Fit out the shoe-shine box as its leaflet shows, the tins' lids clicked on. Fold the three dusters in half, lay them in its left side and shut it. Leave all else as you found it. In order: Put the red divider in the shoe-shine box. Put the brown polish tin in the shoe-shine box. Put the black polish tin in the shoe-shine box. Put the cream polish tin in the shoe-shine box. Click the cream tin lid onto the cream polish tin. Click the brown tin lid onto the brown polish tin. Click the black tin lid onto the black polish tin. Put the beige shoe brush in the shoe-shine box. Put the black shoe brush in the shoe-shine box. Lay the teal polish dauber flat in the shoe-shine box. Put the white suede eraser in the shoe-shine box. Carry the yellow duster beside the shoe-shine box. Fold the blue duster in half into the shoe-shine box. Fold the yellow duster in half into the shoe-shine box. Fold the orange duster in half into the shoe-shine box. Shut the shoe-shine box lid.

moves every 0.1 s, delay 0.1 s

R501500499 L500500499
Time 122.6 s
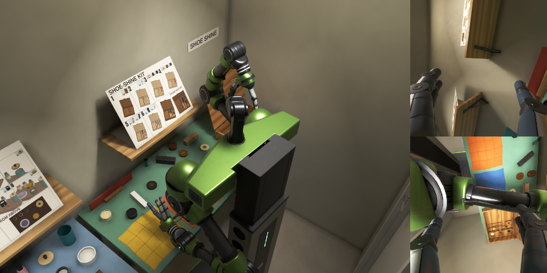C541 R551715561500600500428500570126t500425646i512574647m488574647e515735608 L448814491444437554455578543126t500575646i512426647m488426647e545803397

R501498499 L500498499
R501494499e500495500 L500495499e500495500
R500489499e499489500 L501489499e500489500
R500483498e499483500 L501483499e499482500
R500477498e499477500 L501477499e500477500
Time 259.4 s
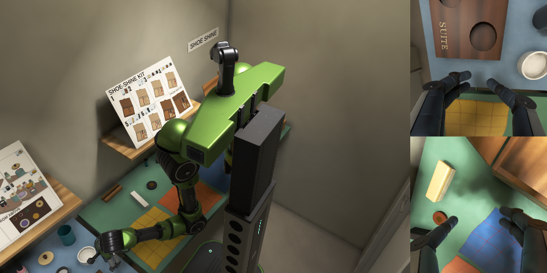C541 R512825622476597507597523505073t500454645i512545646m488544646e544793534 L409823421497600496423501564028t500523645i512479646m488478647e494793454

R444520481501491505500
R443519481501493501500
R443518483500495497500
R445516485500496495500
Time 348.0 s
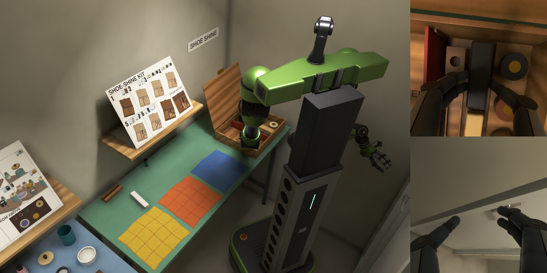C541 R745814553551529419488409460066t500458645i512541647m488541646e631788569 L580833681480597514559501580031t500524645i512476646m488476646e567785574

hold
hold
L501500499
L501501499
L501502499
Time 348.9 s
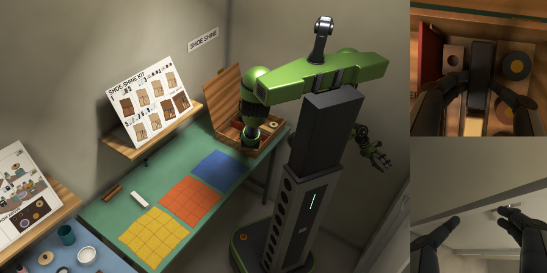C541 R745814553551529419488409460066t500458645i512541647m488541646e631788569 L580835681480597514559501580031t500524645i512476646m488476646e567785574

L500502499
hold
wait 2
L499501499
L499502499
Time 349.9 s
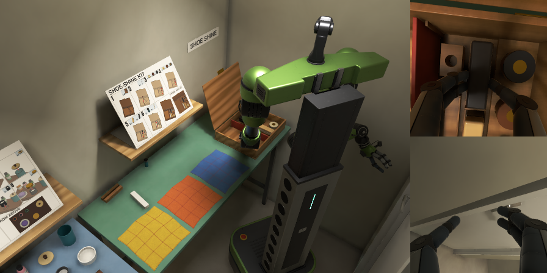C541 R745814553551529419488409460066t500458645i512541647m488541646e631788569 L580837681480597514559501580031t500524645i512476646m488476646e567785574

L500501499
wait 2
Lt500490498i500509498m500510497
Lt500497499i500503499m500503499
Lt500501500i500499500m500499500
Lt500502500i500498500m500498500
Lt500503500i500497500m500497500
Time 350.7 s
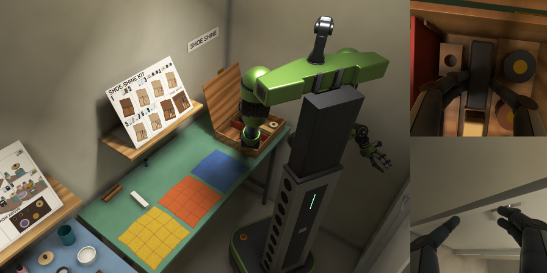C541 R745814553551529419488409460066t500458645i512541647m488541646e631788569 L580838681480597514559501580034t500526645i512475646m488475646e567785574

Lt500504500i500496500m500496500
Lt500504500i500496500m500496500
Lt500503500
Lt500502500
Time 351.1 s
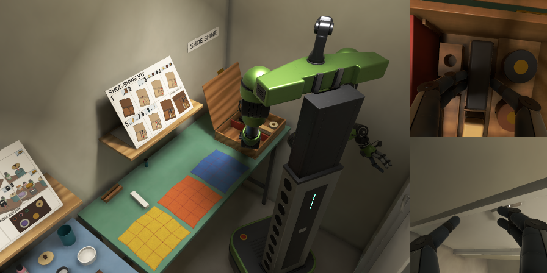C541 R745814553551529419488409460066t500458645i512541647m488541646e631788569 L580838681480597514559501580043t500530645i512471646m488470647e567785574

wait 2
L500487499
L499474497t500501500i500499500m500499500
L497459488
L493454477t500502500i500498500m500498500
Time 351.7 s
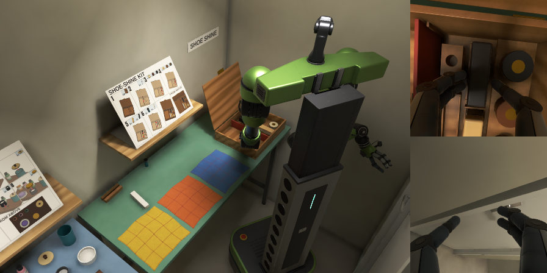C541 R745814553551529419488409460066t500458645i512541647m488541646e631788569 L580833681480597514559500580045t500531645i512470646m488470647e567785573

L484460463500499500500
L475471452500497500500
L468482446499496500500m500499500
L463488444499496500500t500501500i500499500m500499500
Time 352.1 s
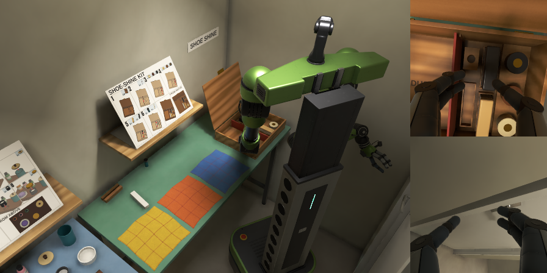C541 R745814553551529419488409460066t500458645i512541647m488541646e631788569 L575820669480597515558500581048t500533645i512468646m488468647e564789562

L460493446499496500500m500499500
L457496448500496500500t500502500i500498500m500499500
L455498450500495500500m500499500
L452500452500494500500m500499500
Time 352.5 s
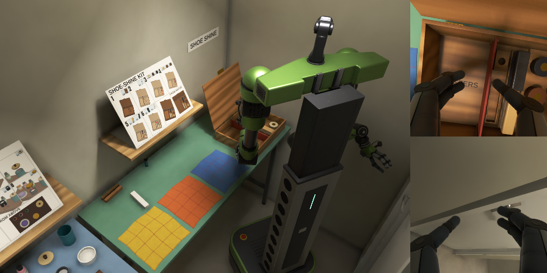C541 R745814553551529419488409460066t500458645i512541647m488541646e631788569 L562818651480597514554499584050t500534645i512467646m488467647e561793545

L450502454499493501500m500499500
L449503457499492501500i500499500m500498500
L449503458500492501500
L448504459500492501500t500501500
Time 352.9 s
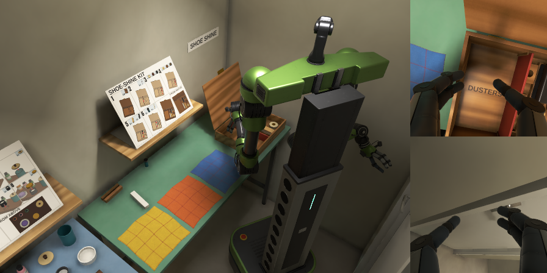C541 R745814553551529419488409460066t500458645i512541647m488541646e631788569 L545818636479597512547500588052t500535645i512466646m488466646e561794532

L448504459500492501500
L447505460500492502500
L447505461500492503500
L447507462501493505500
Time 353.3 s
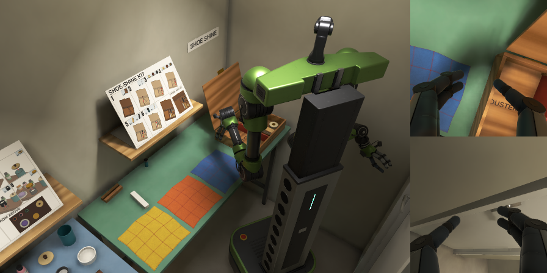C541 R745814553551529419488409460066t500458645i512541647m488541646e631788569 L527820622477597510539499592053t500535645i512466646m488465646e565793523

L447509463502493507500
L446510464502493508500
L445511465502493509500
L444513467502493509500
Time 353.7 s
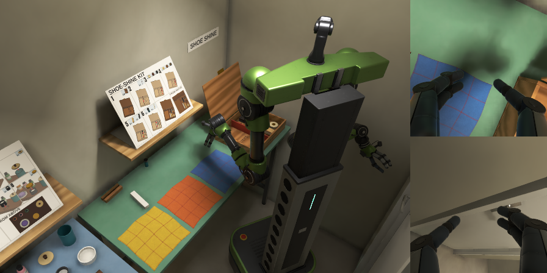C541 R745814552551529419488409460066t500458645i512541647m488541646e631788569 L509823609470595510531500595053t500535645i512466646m488465646e572792521

L443514468502493509500
L442514470502493508500
L442513472502494508500
L441512473501494507500
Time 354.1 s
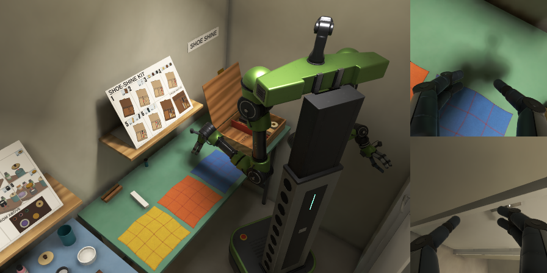C541 R745814552551529419488409460066t500458645i512541647m488541646e631788569 L489827598460591510524500597053t500535645i512466646m488465646e574792524

L440510475501495506500
L438509477501495505500
L438508479500496504500
L437507482500496503500
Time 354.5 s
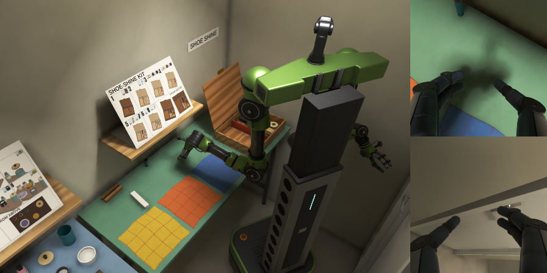C541 R745814552551529419488409460066t500458645i512541647m488541646e631788569 L469831590454588509518499598053t500535645i512466646m488465646e567793531

L436506485500497503500
L436505488500497502500
L439504492500498502500
L445503495
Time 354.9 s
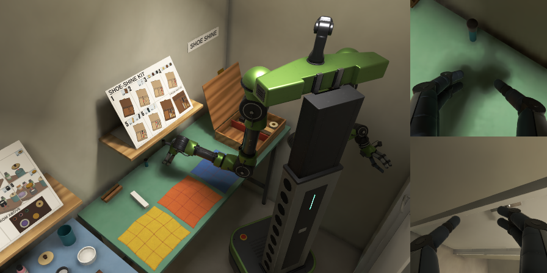C541 R745814553551529419488409460066t500458645i512541647m488541646e631788569 L447834585452587507515500599053t500535645i512466646m488465646e551793537

L456502497500499501500
L467500498
L481499499
hold
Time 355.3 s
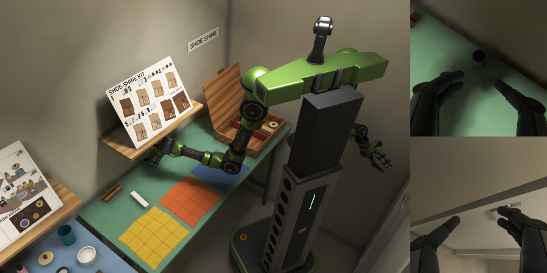C541 R745814553551529419488409460066t500458645i512541647m488541646e631788569 L432835584451587507514500599053t500535645i512466646m488465646e539791540

hold
hold
hold
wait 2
L502499500
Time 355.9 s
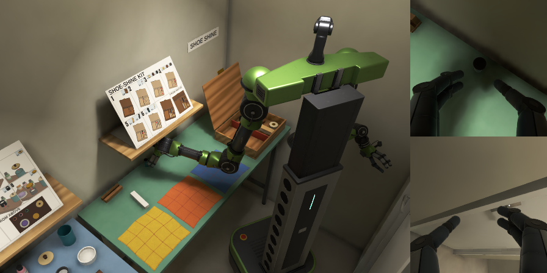C541 R745814553551529419488409460066t500458645i512541647m488541646e631788569 L431834584451587507514500599053t500535645i512466646m488465646e539791540

hold
hold
hold
L498500500t500499500m500501500
L495500501500500499500t500497500i500502500m500503500
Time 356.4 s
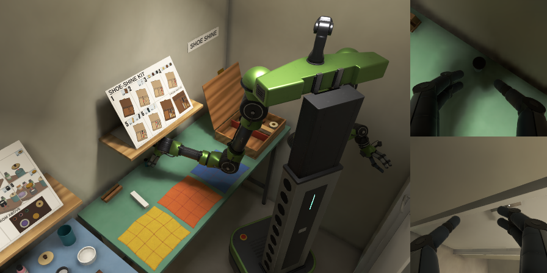C541 R745814553551529419488409460066t500458645i512541647m488541646e631788569 L431834584451587507514500599053t500535645i512466646m488465646e539791540

L490500501t500496500i500503500
L487500502500500498500t500497500m500503500
L485500502t500498500
L485500502500500498500t500493499i500505499m500506499
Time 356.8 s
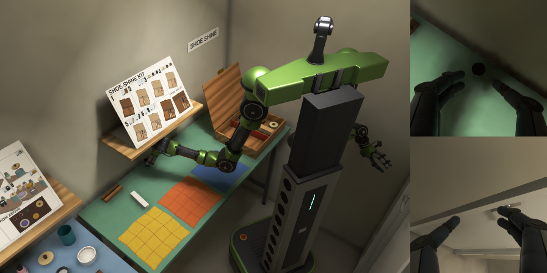C541 R745814553551529419488409460066t500458645i512541647m488541646e631788569 L427835584452588507514500599047t500532645i512468646m488468647e534790541

L488499502t500499500i500501500m500501500
L492499501t500493499i500506499m500506499
Lt500502501i500500501m500500501
L499499500
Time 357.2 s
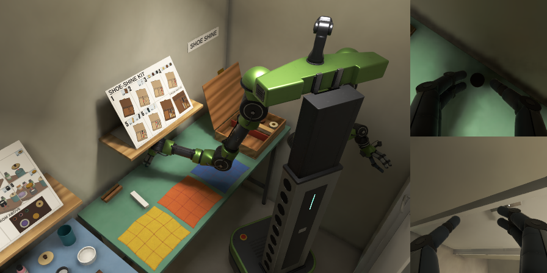C541 R745814553551529419488409460066t500458645i512541647m488541646e631788569 L423835585453588507514500599037t500527645i512472646m488473646e530788542

hold
Lm500499500
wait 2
L500499499t500499500i500501500m500502500
Lt500495499i500504499m500504499
Lt500495500i500505500m500505500
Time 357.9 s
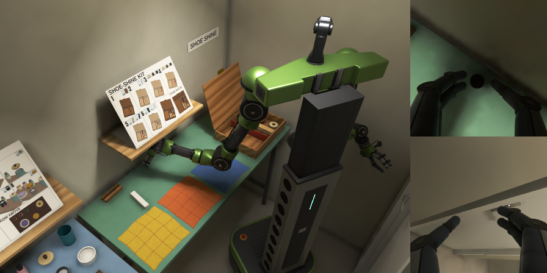C541 R745814553551529419488409460066t500458645i512541647m488541646e631788569 L423835585453588507514500599040t500529645i512472647m488472647e530788542

Lt500495500i500505500m500505500
Lt500496500i500504500m500504500
Lt500495500i500505500m500505500
Lt500495500i500505500m500505500
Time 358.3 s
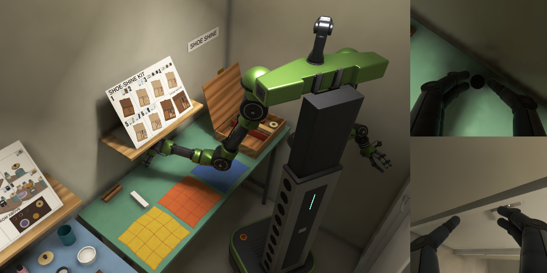C541 R745814553551529419488409460066t500458645i512541647m488541646e631788569 L423835585453588507514500599028t500523645i512477646m488478646e530788542

Lt500496500i500505500m500505500
L501499499t500496500i500505500m500505500
Lt500496500i500505500m500505500
Lt500496500i500505500m500505500
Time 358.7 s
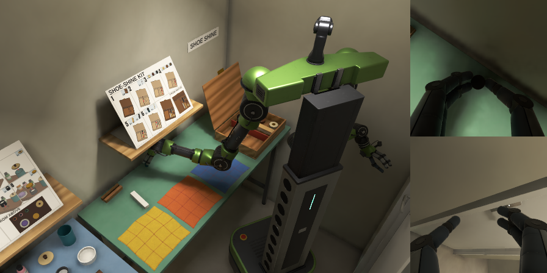C541 R745814553551529419488409460066t500458645i512541647m488541646e631788569 L423835585453588507514500599018t500518645i512483647m488484647e530788542

Lt500501500i500505500m500505500
Lt500498499i500501499m500501499
Lt500494497i500503498m500503498
Lt500493498
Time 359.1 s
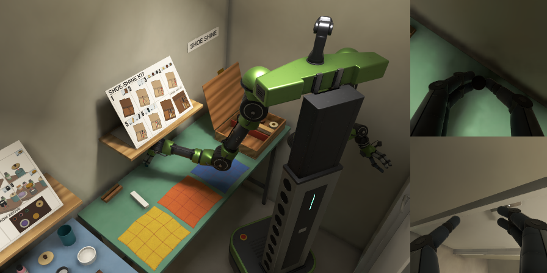C541 R745814553551529419488409460066t500458645i512541647m488541646e631788569 L423835585453588507514500599016t500517645i512485646m488485646e530788542

hold
Lm500503499
Lt500497499
Lm500504499
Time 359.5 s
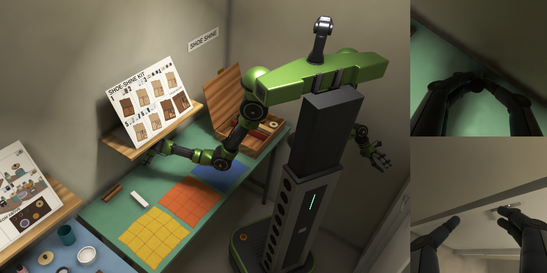C541 R745814553551529419488409460066t500458645i512541647m488541646e631788569 L423835585453588507514500599012t500515644i512485646m488485646e530788542

hold
hold
L511497499500501503500
L522495499501503506500
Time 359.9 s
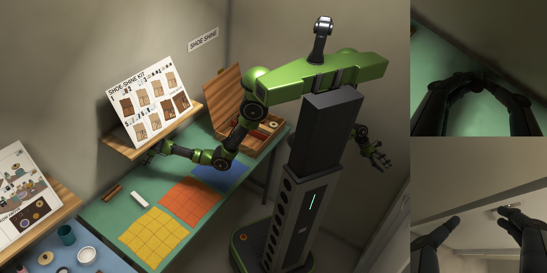C541 R745814553551529419488409460066t500458645i512541647m488541646e631788569 L423835585453588507514500599012t500515644i512486646m488486646e531788542

L538495500501504506500
L549494501501505505500
L557495503500506503500
L559496504500506502500
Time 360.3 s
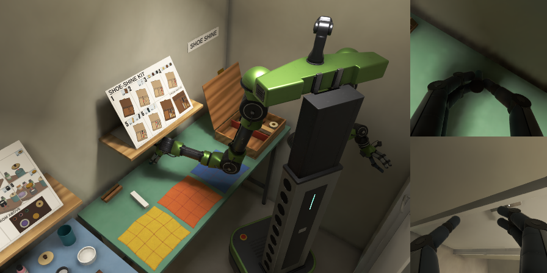C541 R745814553551529419488409460066t500458645i512541647m488541646e631788569 L440833586448585510520500598012t500515644i512486646m488486646e546792538

L558496505500506501500
L558495506500506500500
L557493506500507498500
L557492507499508497500
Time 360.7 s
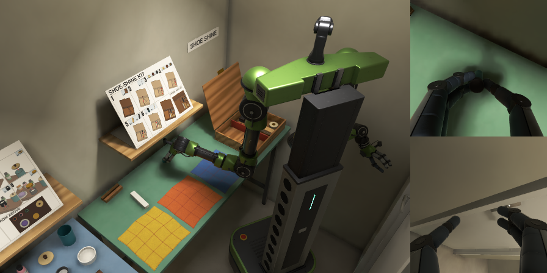C541 R745814553551529419488409460066t500458645i512541647m488541646e631788569 L457832588448585514526501597012t500515644i512486646m488486646e562794534

L557491508499508496500
L556491509499508496500
L556490511499508496500
L554489513499509495500
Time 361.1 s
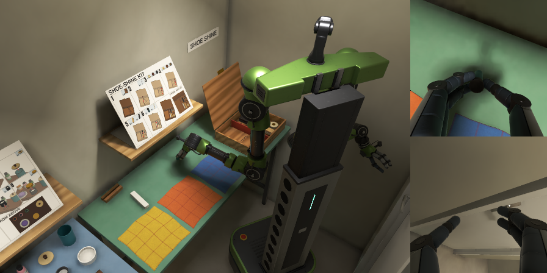C541 R745814553551529419488409460066t500458645i512541647m488541646e631788569 L476829591453587517535501594012t500515644i512486646m488486646e573793528

L554487516498509494500
L552485518497509493500
L551483520496508492500
L549482521495508492500
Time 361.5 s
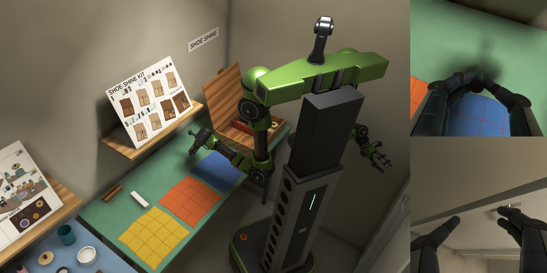C541 R745814552551529419488409460066t500458645i512541647m488541646e631788569 L494824598461590518544501590012t500515644i512486646m488486646e577791523

L549481522495509491500
L548480523495509491500
L548480525496509491500
L546480527496509492500
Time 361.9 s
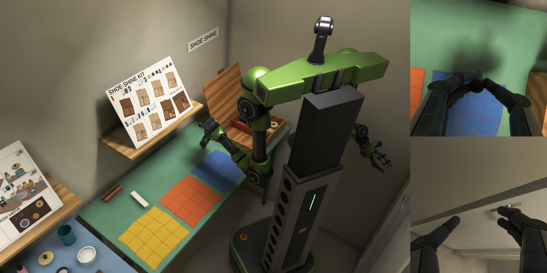C541 R745814552551529419488409460066t500458645i512541647m488541646e631788569 L511818606472595516553501585012t500515644i512486646m488486646e572792521

L545483531496508492500
L544486534496507493500
L543490538495505494500
L541493540494503495500
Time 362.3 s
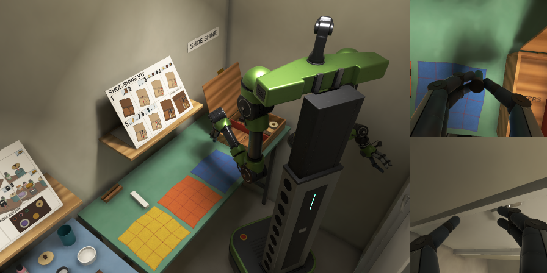C541 R745814552551529419488409460066t500458645i512541647m488541646e631788569 L526813617480597513560501580012t500515644i512486646m488486646e565793526

L540494542494501495500
L539495543494500496500
L538496545495500496500
L537496545495500497500
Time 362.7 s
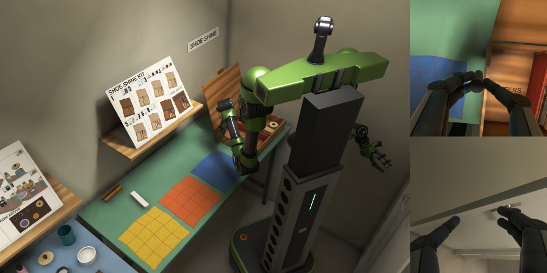C541 R745814553551529419488409460066t500458645i512541647m488541646e631788569 L540812632485599506561505579012t500515644i512486646m488486646e559793540

L536497545496500497500
L536497545497500498500
L536498545498500498500
L535499546499500499500
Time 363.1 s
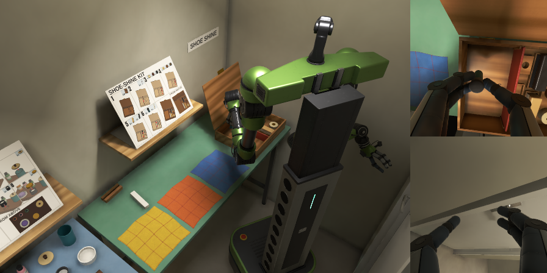C541 R745814553551529419488409460066t500458645i512541647m488541646e631788569 L552811647488599501561507579012t500515644i512486646m488486646e558791556

L533501546
L531504547
L528508548
L523512548
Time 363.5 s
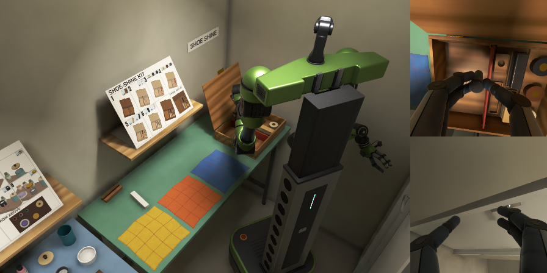C541 R745814553551529419488409460066t500458645i512541647m488541646e631788569 L562812664488599500561508579012t500515644i512486646m488486646e560787570

L514521540
L505529530
L499531518
L496526510
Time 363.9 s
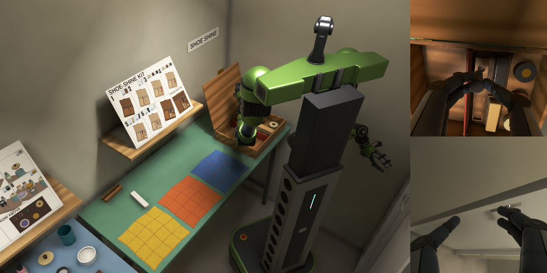C541 R745814553551529419488409460066t500458645i512541647m488541646e631788569 L566821676488599500561508579012t500515644i512486646m488486646e561783578

L496517503
hold
hold
hold
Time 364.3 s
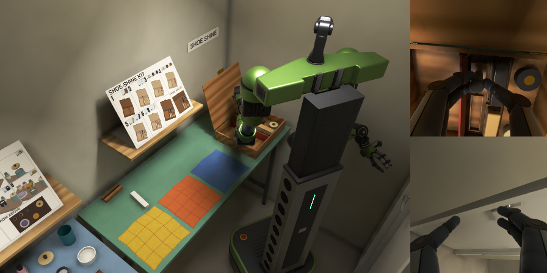C541 R745814553551529419488409460066t500458645i512541647m488541646e631788569 L565825677488599500561507579012t500515644i512486646m488486646e561783578

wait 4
L499499498
hold
hold
hold
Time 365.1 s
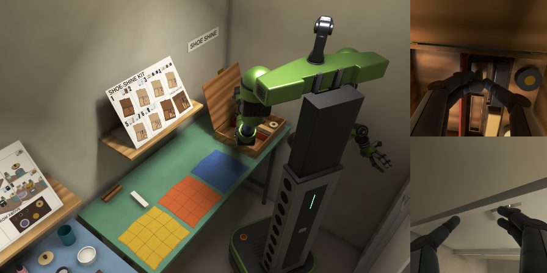C541 R745814553551529419488409460066t500458645i512541647m488541646e631788569 L565825677488599501561507579012t500515644i512486646m488486646e560783577

L500503498500500499500
L501506497499500497500
L501508496
L501508497499500497500
L501506498
